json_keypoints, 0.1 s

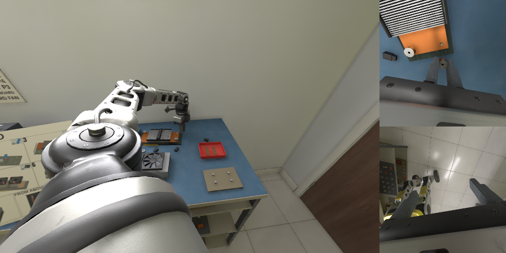R 280 -356 1143, 0 0 -100, 0 -100 0, 110. L 382 615 893, 0 0 -100, 84 54 0, 18. Base. Head 57 36. Camera 87 74 1361, 44 68 -58, 84 -54 0
{"right": {"points": [279.8, -356.0, 1262.8, 279.8, -290.9, 1142.8, 279.8, -420.9, 1142.8]}, "left": {"points": [382.4, 615.2, 1013.4, 398.2, 624.9, 893.4, 366.5, 604.8, 893.4]}, "base": [0.0, 0.0, 0.000], "head": [1.000, 0.620]}

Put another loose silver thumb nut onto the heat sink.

{"right": {"points": [279.8, -355.9, 1262.7, 279.8, -290.9, 1142.8, 279.8, -420.9, 1142.7]}, "left": {"points": [370.8, 624.9, 1016.8, 376.2, 633.4, 896.8, 365.5, 616.0, 896.9]}, "base": [-0.1, 0.0, 0.000], "head": [0.997, 0.620]}
